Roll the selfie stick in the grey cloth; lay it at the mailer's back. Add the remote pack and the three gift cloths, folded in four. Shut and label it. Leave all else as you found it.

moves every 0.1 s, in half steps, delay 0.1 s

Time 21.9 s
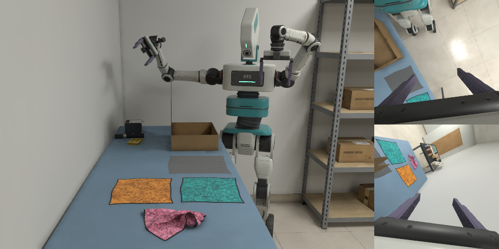C513 R432519728480532407443419484102e467555834 L613552684500600500596500473128e672497729

R466536547499508473500
R478528534499506481497
R489516517499504492497
R498504505499502498497
R500500500
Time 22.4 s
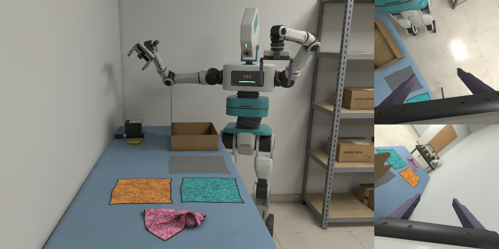C513 R426525736481534408431429488099e469560837 L613552684500600500596500473128e672497729

hold
hold
hold
R500516504502504495500
R497534510507506489500
R493554515508510482500
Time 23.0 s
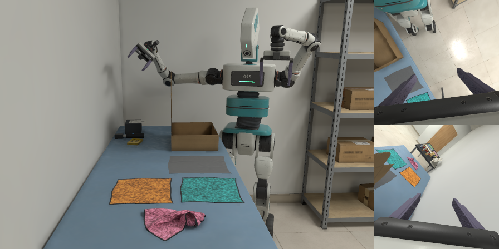C513 R426529737480537409428432488099e469561838 L613552684500600500596500473128e672497729

R491568522511512477500
R492576524510514475500
R494578524510514475500
R494580524512514474500e511528513
R493580522512514474500e510526511
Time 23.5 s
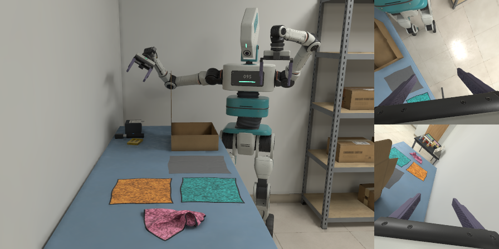C513 R424550744479550416412452494099e472568843 L613552684500600500596500473128e672497729

R495580521513514476500e512522515
R496584523513514476500e513520517
R496582523512514474500e513518517
R496584523512514474500e509512514
R496584523512514474500e511514513
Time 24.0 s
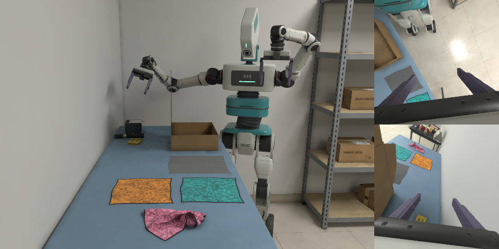C513 R422573750482564425403475502099e475573847 L613552684500600500596500473128e672497729

R496586523511514477500e511514513
R496586523514512480500e509508512
R496588525516512481500e506502511
R496590525518512485500e505502509
R494592525519510489500e505502507
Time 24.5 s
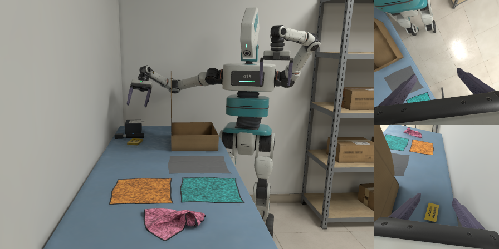C513 R421598757486576437401493513099e477575850 L613552684500600500596500473128e672497729

R496592525519510489500e501500504
R496590525519510489500e501498502
R496574518516508490500
R499552513511506494500
R501528508506504498500
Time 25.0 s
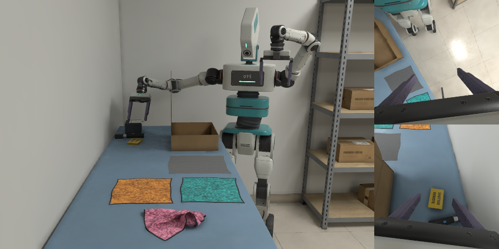C513 R420619762490586450402500520099e477574850 L613552684500600500596500473128e672497729

hold
hold
hold
hold
R497518492
R493538486
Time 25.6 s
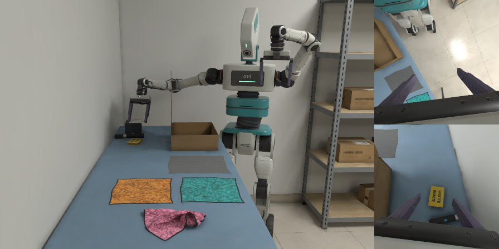C513 R420622762489587451402500521099e477574850 L613552684500600500596500473128e672497729

R490556478e489498483
R488566473500500500497e487496477
R489566476e484480478
R492560479500500500496e482466481
R497554486e482466479
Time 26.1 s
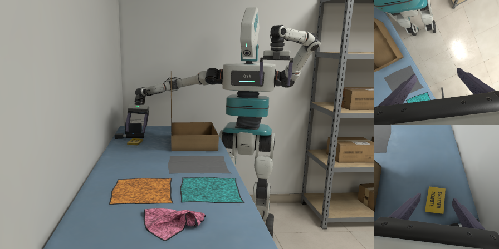C513 R418639756490587451402500521095e473569845 L613552684500600500596500473128e672497729

R498546490e487472481
R497540492e489472481
R498534494498500501497e485468476
R499524496e489474481
R499516498e493484486
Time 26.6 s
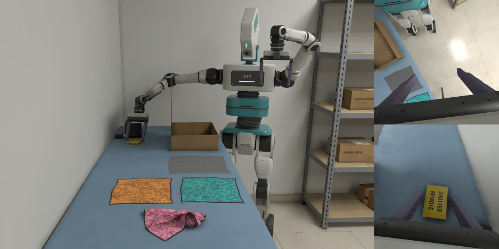C513 R417650754490587451402500521092e469561839 L613552683500600500596500473128e672497729

hold
hold
hold
R502500499
R502500499502500499496
hold
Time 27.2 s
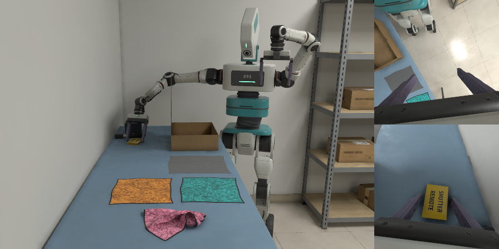C513 R417650753490586451402500521092e469560838 L613552684500600500596500473128e672497729

hold
hold
R500500500500500500496
hold
R500500500500500500496
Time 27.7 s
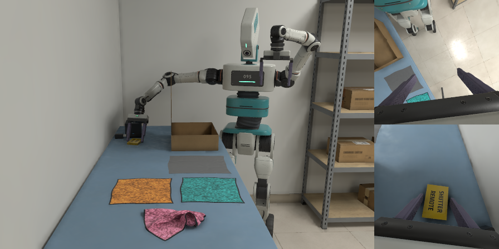C513 R417650753490587451402500521084e469560838 L613552684500600500596500473128e672497729

hold
R500500500500500500496
hold
R500500500500500500496
hold
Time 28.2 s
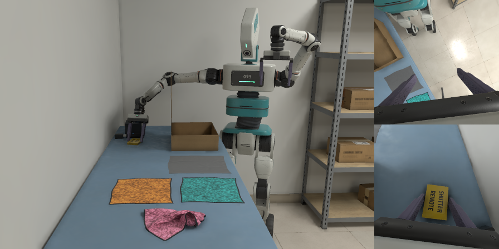C513 R417650753490587451402500521072e469560838 L613552684500600500596500473128e672497729

R500500500500500500496
hold
R500500500500500500496
hold
hold
R500500500500500500496
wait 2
R504484500
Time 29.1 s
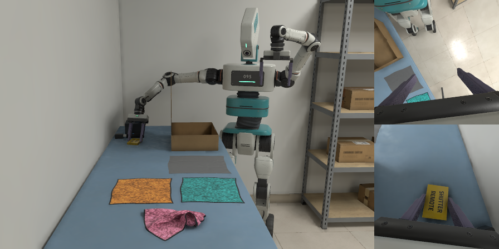C513 R417650753490587451402500521068e469560838 L613552684500600500596500473128e672497729

R510464503
R514444508e513502536
R519434512e517500541
R523440517
R524452519498498501500
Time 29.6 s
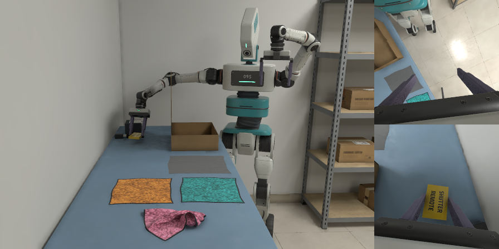C513 R421637756489587451402500521068e473562848 L613552684500600500596500473128e672497729

R528468530500492500500
R533476543500488500500
R539482558499486498500
R541486572499484498500e547524559
R544488584499484498500e554524561
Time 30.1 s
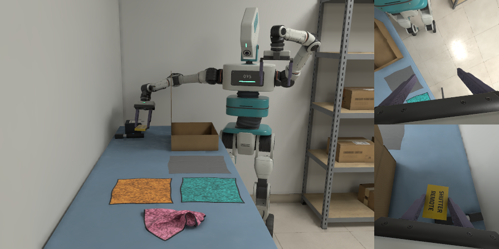C513 R430629768494587450401500512068e483566862 L613552683500600500596500473128e672497729

R544488590500484500500e557518558
R544492590502484499500e561514554
R544496590501484497500e560510548
R543498588499480498500e555506539
R543500587499476498500e554502536
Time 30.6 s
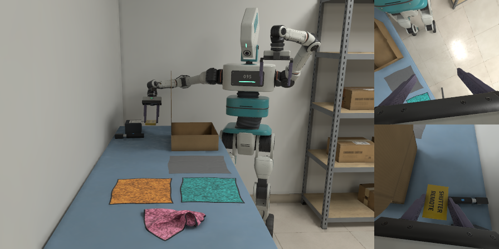C513 R442627793501587450400499496068e500570877 L613552684500600500596500473128e672497729

R540504590500474500500e549504529
R536506593502474499500e545504524
R536506593501472497500
R541506587501472497500
R540506575500472500500e524430523
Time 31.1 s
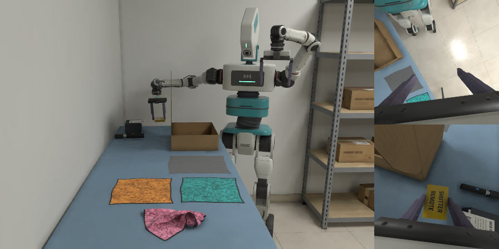C513 R453628818514586452404500471068e513570883 L613552684500600500596500473128e672497729

R542508561500474500500e512378521
R550510548502474499500e502366506
R559514532500472500500e495388493
R572522522500472500500e496400484
R585530522500472500500e494410479
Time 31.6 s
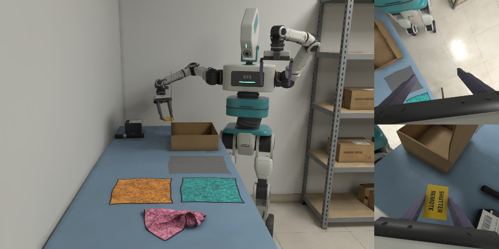C513 R468631832526587457415500447068e514538884 L613551683500600500596500473128e672497729

R585536518500470500500e496442482
R576538515500470500500e487464483
R555540510502476499500e477480483
R532538505502484499500e470492483
R517538500500492500500e468498482
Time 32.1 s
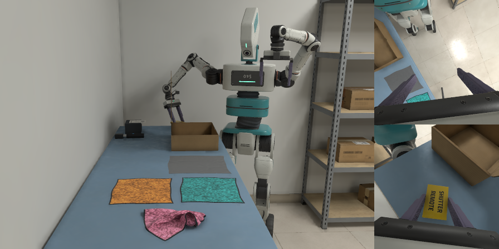C513 R487642836536587465431500428068e509528880 L613552684500600500596500473128e672497729

R512536498e468502482
R508530497e474504486
R500522496e483510494
R499512496
hold
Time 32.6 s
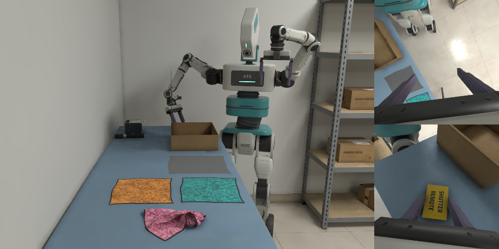C513 R489650835536587466432500427068e503530877 L613552684500600500596500473128e672497729

R502500499
hold
R500500500500500500524
hold
hold
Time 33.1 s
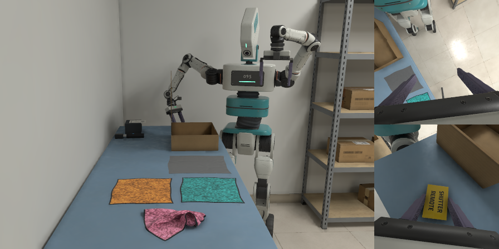C513 R489650835536587466432500427078e503530877 L613552684500600500596500473128e672497729

hold
hold
hold
R495478508
R485454516e507462489
R473434519e509452484
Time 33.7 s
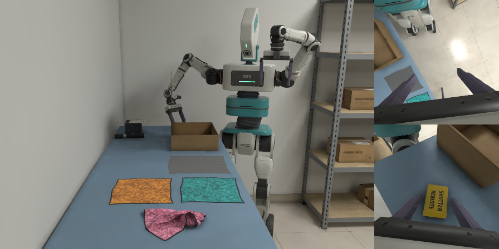C513 R488645837536587466432500427092e505526876 L613552684500600500596500473128e672497729

R461424516500498500496
R448428509499494509500
R435440498497488520500
R422448490496484525500
R411454484497484527500
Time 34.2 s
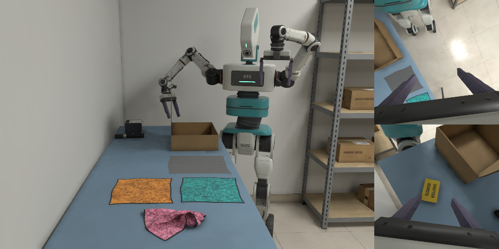C513 R472627838528591468439491421088e509518874 L613552684500600500596500473128e672497729

R410464480497484527496
R413472479498484529500
R423480475500480528496
R436488472503478525500
R444494465506480523496
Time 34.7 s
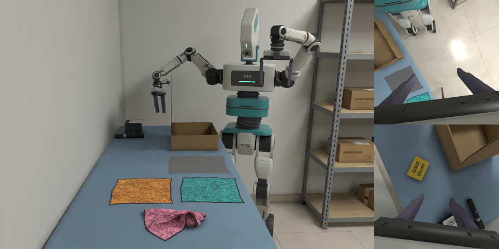C513 R450620832510595471459477412080e505518872 L613552684500600500596500473128e672497729

R447496455506480523500
R451496448506478523496
R453496443508478523500
R454496438509478524496
R453496436506478523500
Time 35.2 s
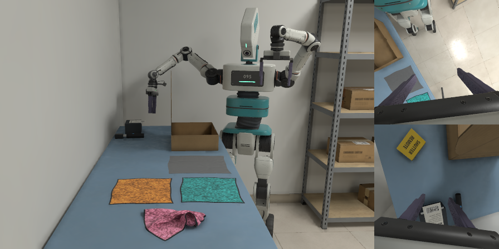C513 R436618817494598479484478404068e496516865 L613552684500600500596500473128e672497729

R451498435506478521496
R447502436509482518500
R445510433509484514496
R446518428510486509500
R443528427511488507497
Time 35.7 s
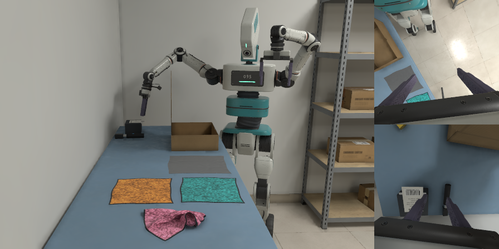C513 R421620798483597485504486401060e483520852 L613552684500600500596500473128e672497729

R443532427511490507496
R454528438508492505500
R467520457506492504500
R484510478501496504500
R495502493
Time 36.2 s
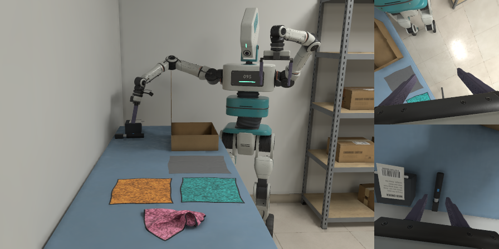C513 R410627784481598491511493401056e472532840 L613552683500600500596500473128e672497729

hold
hold
R495518498
R490540495
R485560495
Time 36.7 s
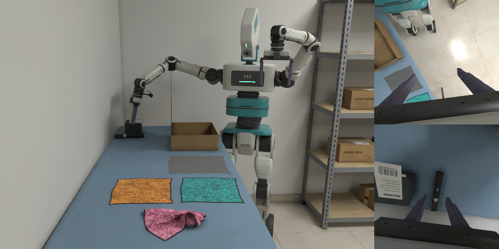C513 R409631783480598491511493401056e471535839 L613552684500600500596500473128e672497729

R483568494500500500497
R485564495
R490552495501500502500
R492542496
R495534498
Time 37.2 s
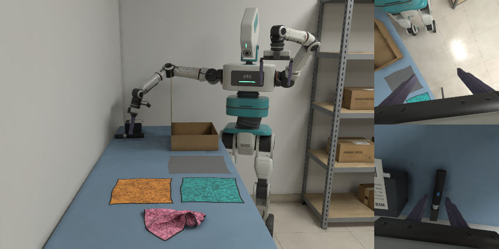C513 R406647782480598491511493401053e468546834 L613552684500600500596500473128e672497729

R497524499
R499514498
hold
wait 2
R500500500500500500493
hold
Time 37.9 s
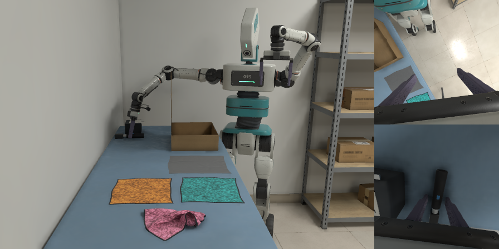C513 R405650782480598491511493401053e467549833 L613552684500600500596500473128e672497729

hold
R500500500500500500493
hold
R500500500500500500493
hold
